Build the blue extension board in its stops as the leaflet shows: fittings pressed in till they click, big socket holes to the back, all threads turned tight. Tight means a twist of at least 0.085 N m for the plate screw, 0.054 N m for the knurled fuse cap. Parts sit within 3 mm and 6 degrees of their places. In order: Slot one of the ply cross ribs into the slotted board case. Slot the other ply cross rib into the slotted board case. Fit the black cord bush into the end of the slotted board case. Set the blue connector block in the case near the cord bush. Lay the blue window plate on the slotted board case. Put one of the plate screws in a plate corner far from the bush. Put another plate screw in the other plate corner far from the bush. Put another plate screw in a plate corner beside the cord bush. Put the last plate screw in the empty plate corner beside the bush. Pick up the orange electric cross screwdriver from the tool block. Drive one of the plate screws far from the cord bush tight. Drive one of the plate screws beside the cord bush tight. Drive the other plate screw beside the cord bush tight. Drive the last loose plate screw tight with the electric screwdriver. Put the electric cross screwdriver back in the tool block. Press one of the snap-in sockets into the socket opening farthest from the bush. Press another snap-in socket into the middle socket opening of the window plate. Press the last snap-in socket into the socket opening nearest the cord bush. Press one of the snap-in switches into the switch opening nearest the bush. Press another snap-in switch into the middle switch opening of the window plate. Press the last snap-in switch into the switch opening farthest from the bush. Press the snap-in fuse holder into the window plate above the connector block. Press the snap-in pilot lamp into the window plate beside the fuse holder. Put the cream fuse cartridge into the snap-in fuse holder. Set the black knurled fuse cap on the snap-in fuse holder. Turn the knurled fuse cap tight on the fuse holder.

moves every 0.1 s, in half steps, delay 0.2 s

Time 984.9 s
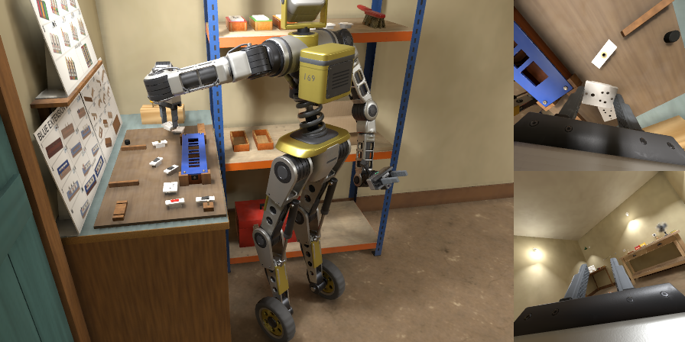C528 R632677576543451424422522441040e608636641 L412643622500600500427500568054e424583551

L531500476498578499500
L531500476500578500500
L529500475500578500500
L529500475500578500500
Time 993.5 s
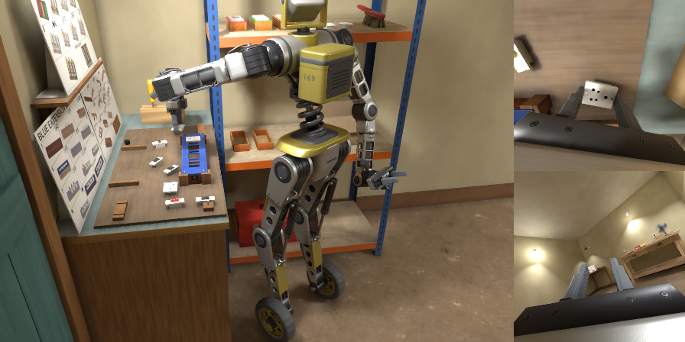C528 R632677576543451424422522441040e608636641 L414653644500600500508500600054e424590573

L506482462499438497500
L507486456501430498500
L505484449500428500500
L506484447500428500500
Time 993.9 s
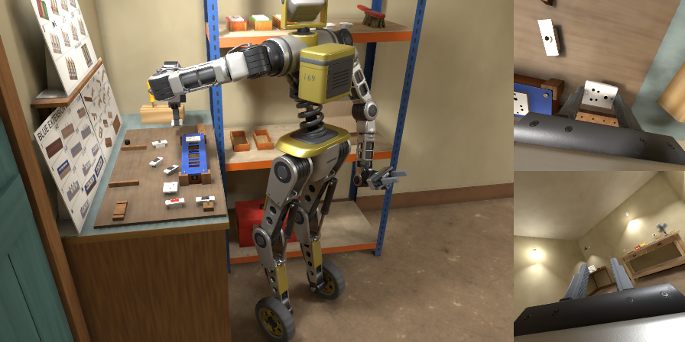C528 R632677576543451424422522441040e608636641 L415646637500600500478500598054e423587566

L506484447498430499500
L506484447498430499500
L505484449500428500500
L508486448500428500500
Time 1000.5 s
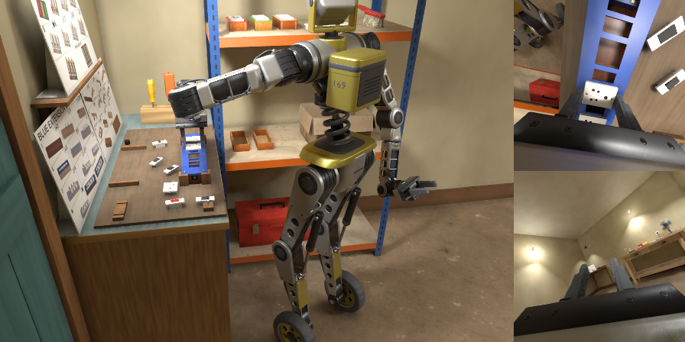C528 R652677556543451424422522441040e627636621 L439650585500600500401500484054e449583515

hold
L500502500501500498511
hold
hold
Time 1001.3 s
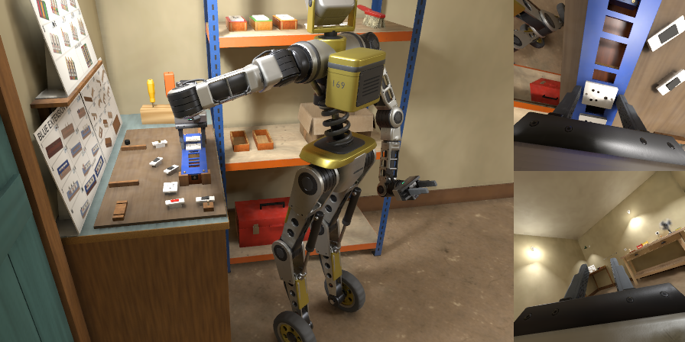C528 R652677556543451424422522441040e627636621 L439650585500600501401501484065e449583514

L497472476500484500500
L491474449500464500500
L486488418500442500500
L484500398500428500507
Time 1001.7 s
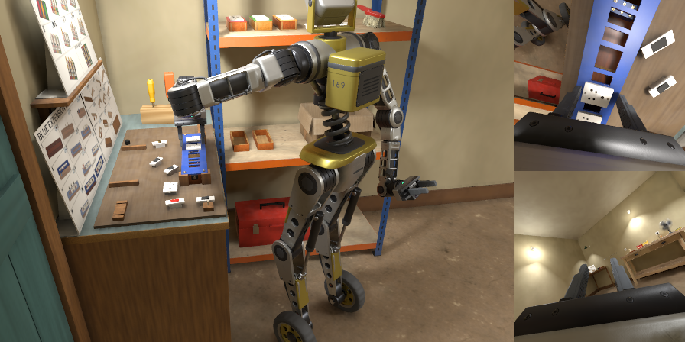C528 R652677556543451424422522441040e627636621 L438646582500600501403500476065e449581512

L482504392500424500500
L483504392501422498500
L483502392501422498500
L482502392498424499500
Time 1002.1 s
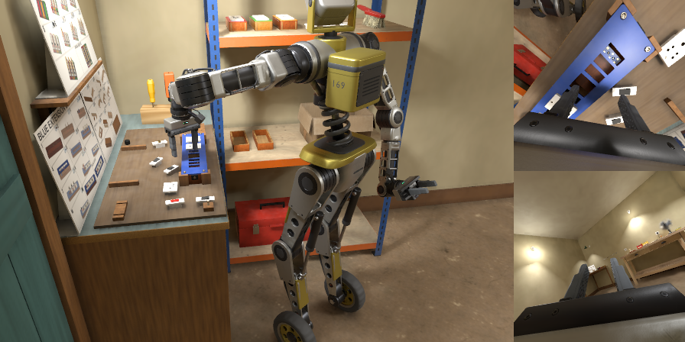C528 R652677556543451424422522441040e627636621 L435645560500600501429500430072e458570497

L482504392498424499500e552454462
L483502400500424500500e544468472
L486502412500424500500
L489510429498440499500
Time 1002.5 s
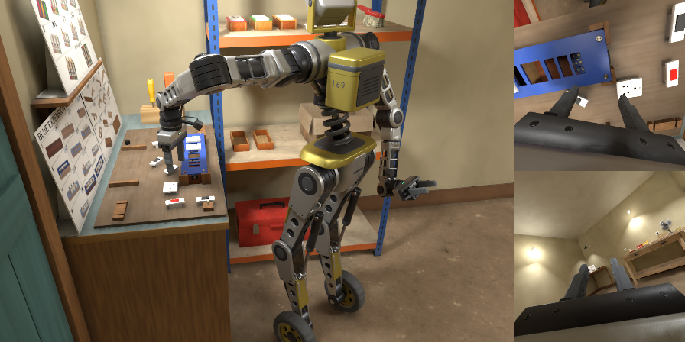C528 R652677556543451424422522441040e627636621 L431646536500600500480500402072e470558487

L492524451498472499500
L495526475
L499514491
hold
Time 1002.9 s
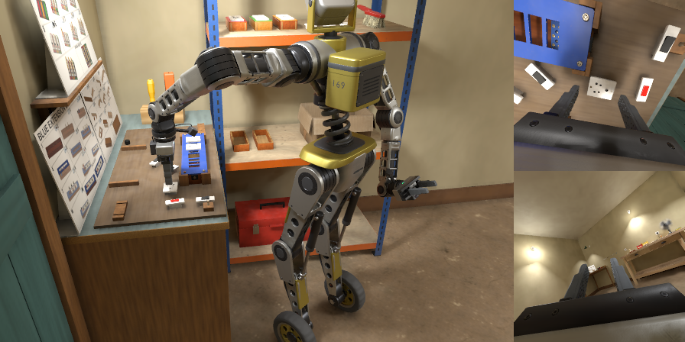C528 R652677556543451424422522441040e627636621 L429649523500600500514500401072e475554484

L500500500
L500500500500500500500
L500510500
L500524500
L501530503
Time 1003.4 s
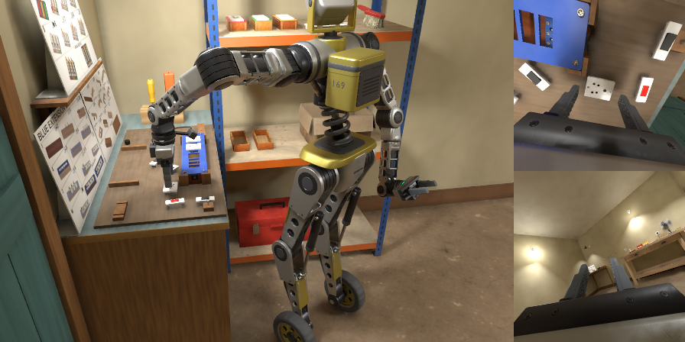C528 R652677556543451424422522441040e627636621 L429650523500600500514500401072e474554485

L501524503
L500516500
L500510500
hold
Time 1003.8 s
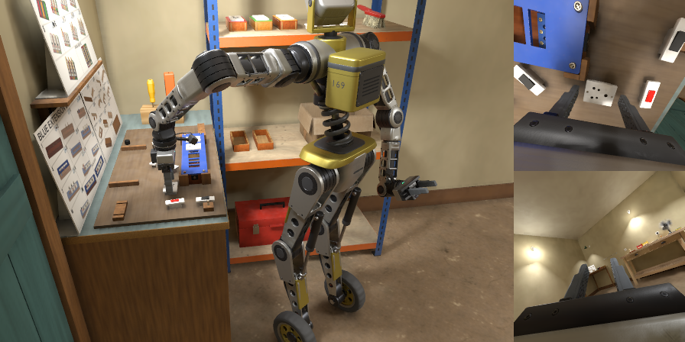C528 R652677556543451424422522441040e627636621 L429655523500600500514500401072e472556486

hold
L500500500500498500460
L500500500500498500460
L500500500500500500460
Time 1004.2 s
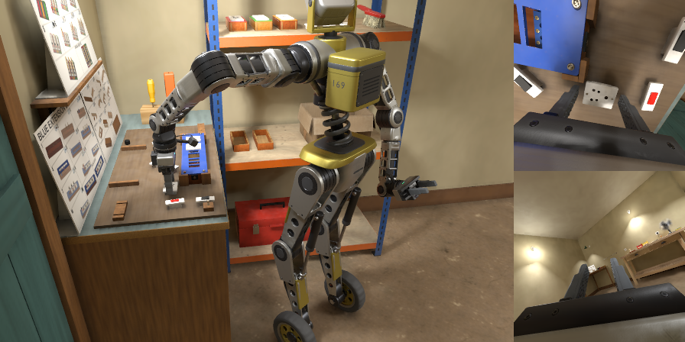C528 R652677556543451424422522441040e627636621 L429657523500600500514500401072e472557486

L500500500500502500490
L500500500500500500490
L500500500500500500490
hold
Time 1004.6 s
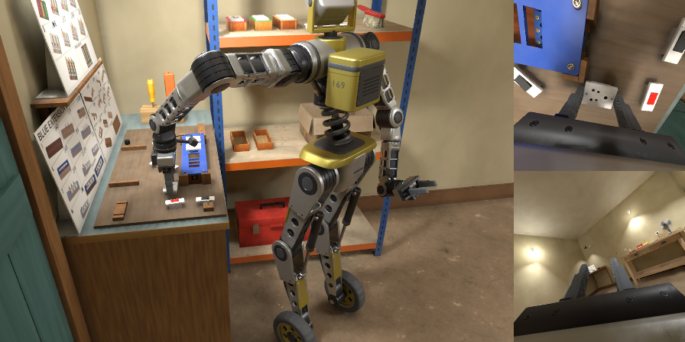C528 R652677556543451424422522441040e627636621 L429657523500600500514500401054e472557486

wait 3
L500488500
L500472500
L500454500
L501442503500502500500
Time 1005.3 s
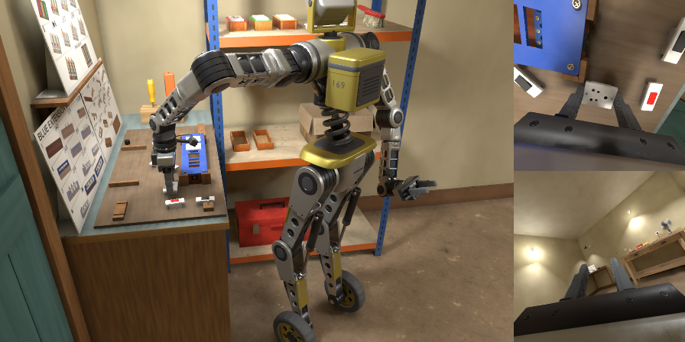C528 R652677556543451424422522441040e627636621 L429656523500600500514500401054e472556486

L504446514500512500500
L508460530500526500500
L514480550500548500500e494514500
L518494564500566500500
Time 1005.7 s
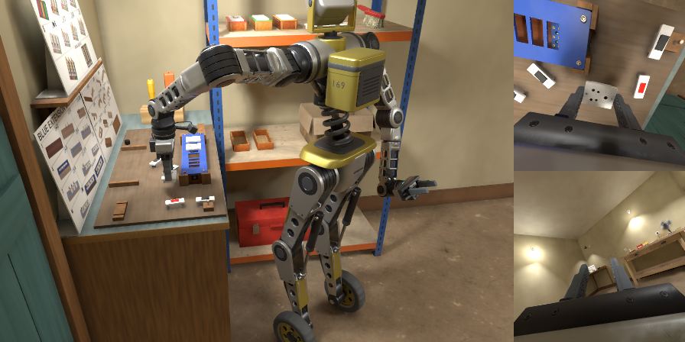C528 R652677556543451424422522441040e627636621 L429645524500600500510500401054e476552484

L521500574500574500500
L522500576500576500500
L522500576501576498500
L520500576501574498500
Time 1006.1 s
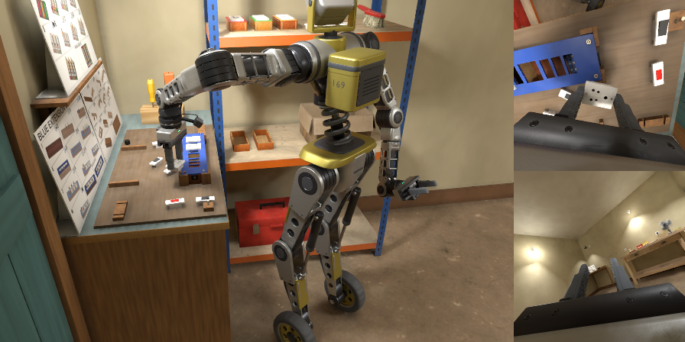C528 R652677556543451424422522441040e627636621 L433642537500600500467500406054e473556485

L520500576502574501500
L521500574502574501500
L521500567500572500500
L517502560500568500500
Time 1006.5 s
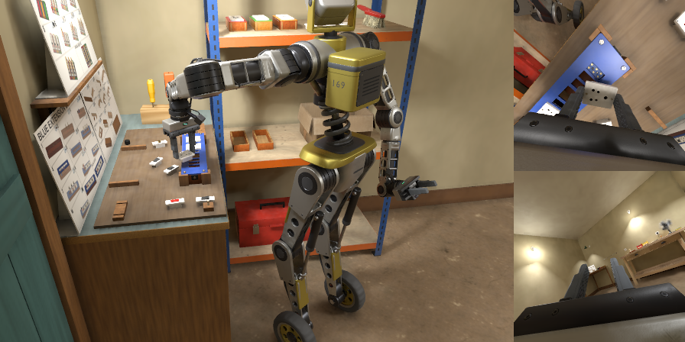C528 R652677556543451424422522441040e627636621 L437642553500600500421500439054e464563491

L513514546500546500500
L508524530500522500500
L504518514500508500500
hold
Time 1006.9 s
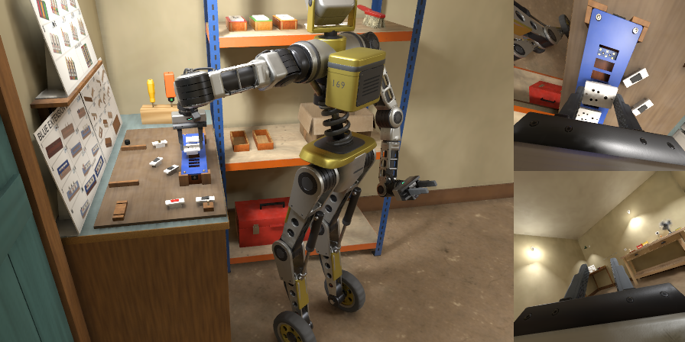C528 R652677556543451424422522441040e627636621 L441643566500600500402500481054e457571498

hold
L500500500
hold
L500504500
L500506500
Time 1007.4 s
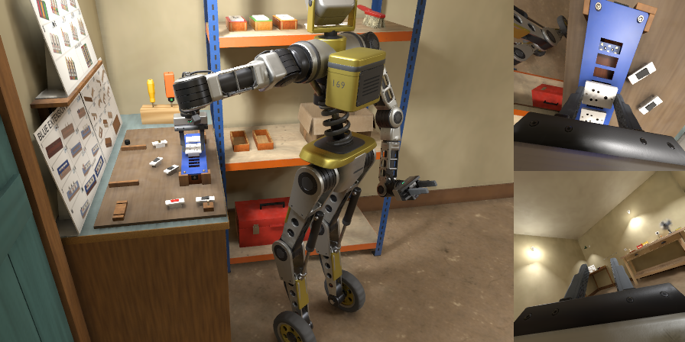C528 R652677556543451424422522441040e627636621 L441645568500600500401500485054e456573500

L500510500
L500512500
L501512498
L501508498
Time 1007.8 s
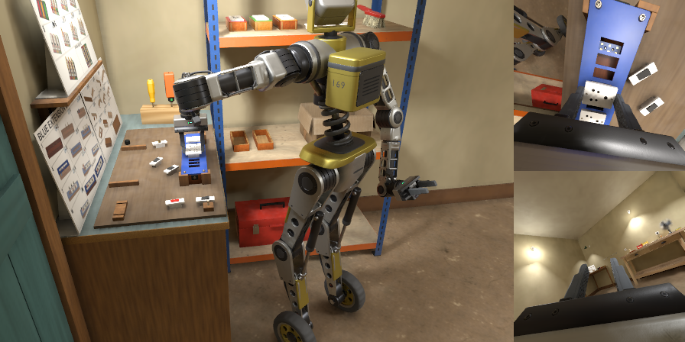C528 R652677556543451424422522441040e627636621 L441647568500600500401500485054e456573500

L500504500
hold
hold
hold
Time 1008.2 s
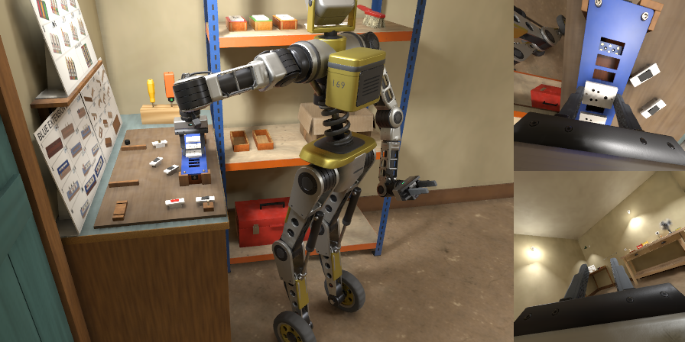C528 R652677556543451424422522441040e627636621 L441649568500600500401500485054e456574500

L500506500
L500512500502500501500
L500516500
L500520500
L500526500
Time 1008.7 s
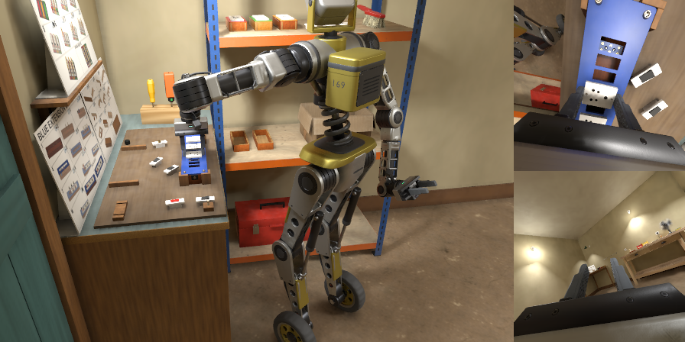C528 R652677556543451424422522441040e627636621 L441650568500600501401500485054e456574500

L500530500
hold
L500526500
L500516500
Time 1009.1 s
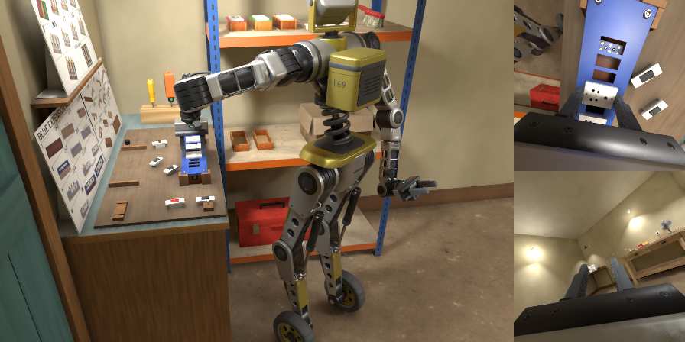C528 R652677556543451424422522441040e627635621 L441650568499600501401499485054e456574500

L500504500
L500502500
hold
hold
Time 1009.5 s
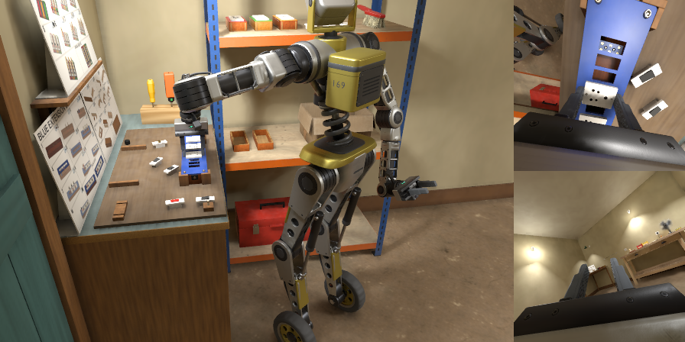C528 R652677556543451424422522441040e627636621 L441650568499600501401500485054e456574500

hold
L500502500499500497511
hold
hold
L500500500500500500500
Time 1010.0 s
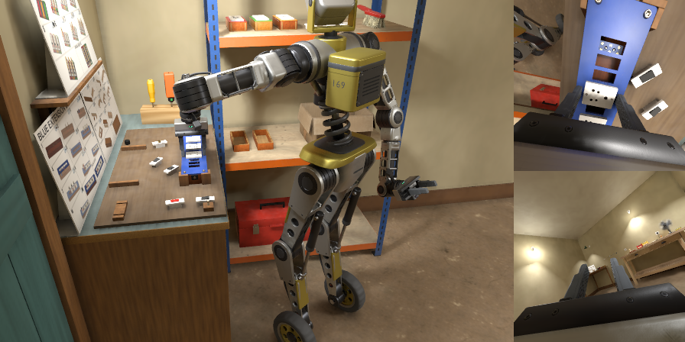C528 R652677556543451424422522441040e627636621 L441650568500600501401500485065e456574500

hold
L500492500
L501484496500496500500
L504474487500484500500
L508470473500470500500
L510482461500448500500
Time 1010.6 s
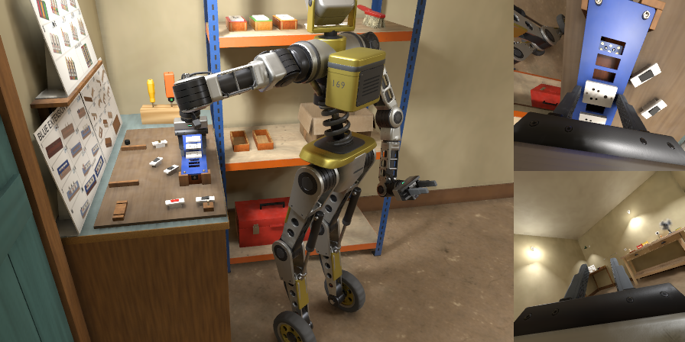C528 R652677556543451424422522441040e627636621 L441649568500600500401500484065e456573500

L512496454500430500507
L514502448500422500500
L513502445500420500500e538464466
L514504443500420500500
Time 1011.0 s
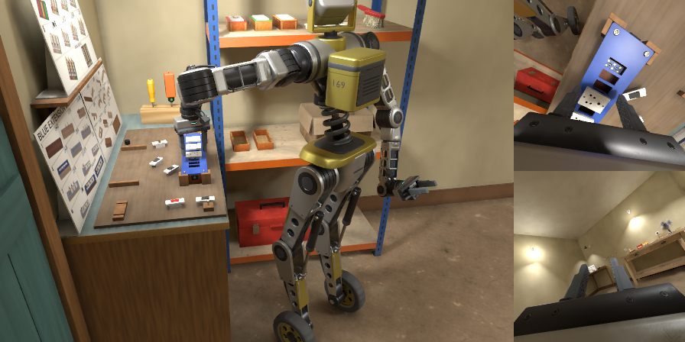C528 R652677556543451424422522441040e627636621 L444645560500600500414500449066e461566494

L515504446500420500500
L515502444501422498500
L515502444501422498500
L515504444500420500500
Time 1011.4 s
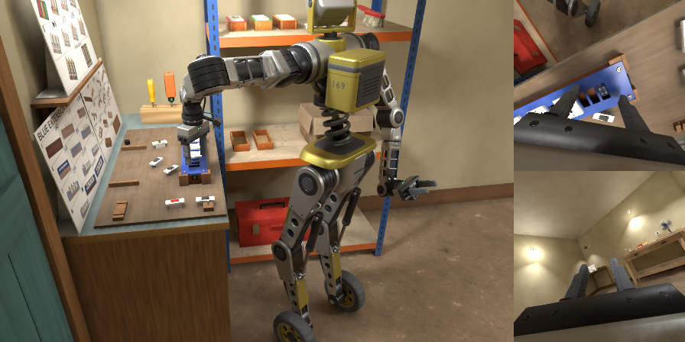C528 R652677556543451424422522441040e628636622 L447645548499600500457500410072e469558488

L514504443498420499500e540474481
L514502443498420499500
L514502443500422500500
L515504444500422500500
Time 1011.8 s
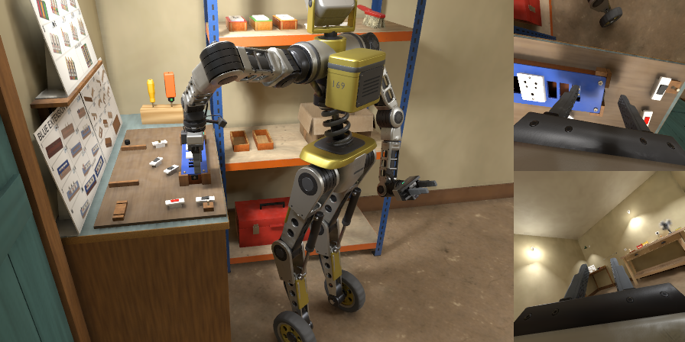C528 R652677556543451424422522441040e628636622 L450646536500600500515500401072e478550483

L515502444500420500500
L515502444500420500500e541482490
L515504446500422500500e541486490
L515504446500422500500e538486493
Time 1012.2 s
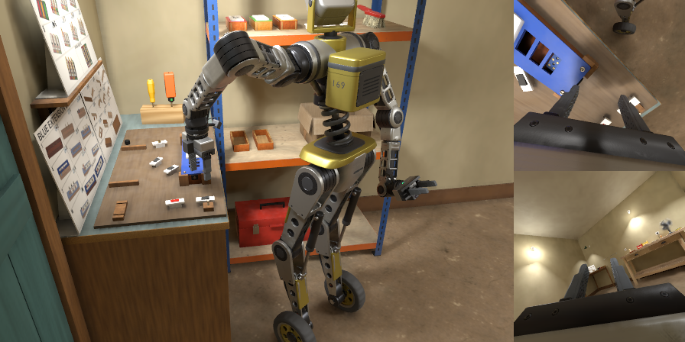C528 R652677556543451424422522441040e627636621 L453647524500600500568500427072e487544481

L513502445500420500500e535486494
L511502451500422500500e531490495
L511504459501428498500e525496495
L508512469500454500500
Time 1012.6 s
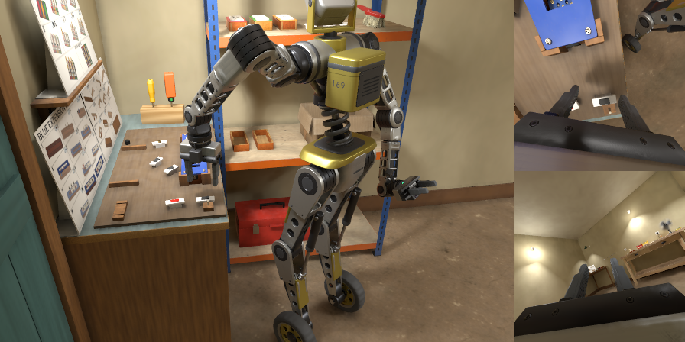C528 R652677556543451424422522441040e627636621 L456647512499600500598501478072e496541479

L507518479500482500500
L504514489500496500500
hold
hold
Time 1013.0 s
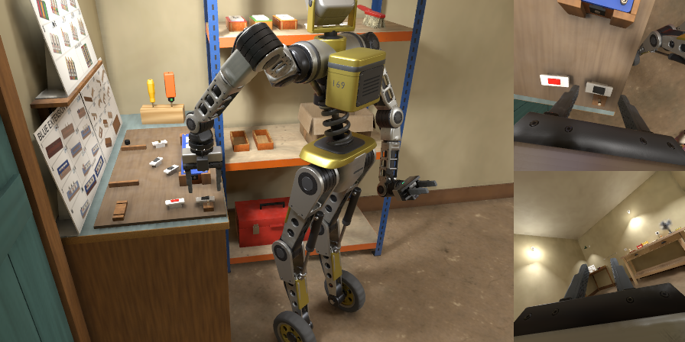C528 R652677556543451424422522441040e627636621 L458650505500600500599500514072e499541478

hold
L499514502
L499528502
L498530499
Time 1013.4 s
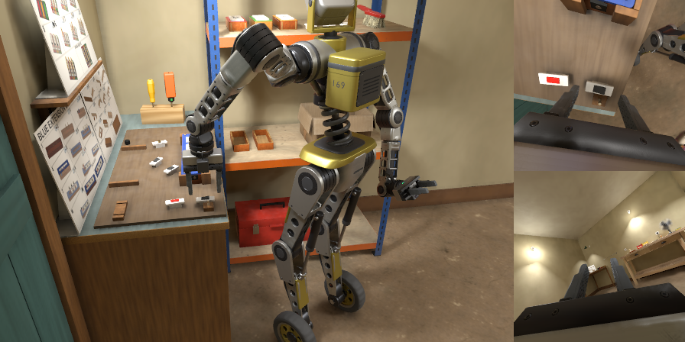C528 R652677556543451424422522441040e627636621 L458650504499600500599501514072e499541478

L498522499
L500512500
L502506501
L500502500
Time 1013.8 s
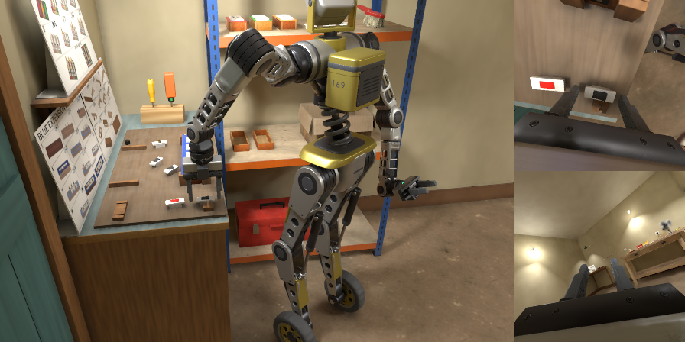C528 R652677556543451424422522441040e627636621 L458656505500600500599500514072e495544478

hold
L500500500498500499460
L500500500498500499460
L500500500500500500460
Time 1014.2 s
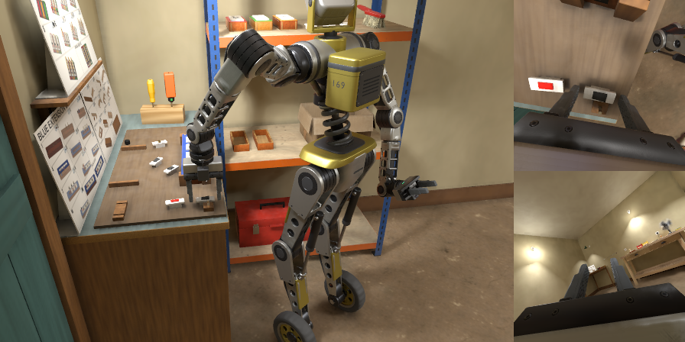C528 R652677556543451424422522441040e627636621 L458656504499600500599501514072e494544478

L500500500500500500490
L500500500500500500490
L500500500500500500490
hold
hold
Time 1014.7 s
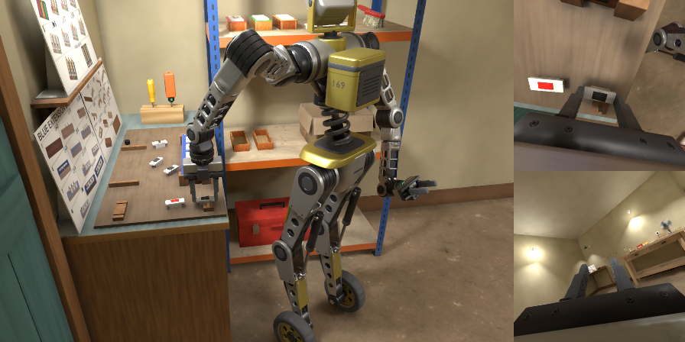C528 R652677556543451424422522441040e627636621 L458656504500600499599500514054e494544478

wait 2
L500466500
L499436502500502500500
L498438514500514500500
L494456527501528498500
L489476534501550498500e498502499
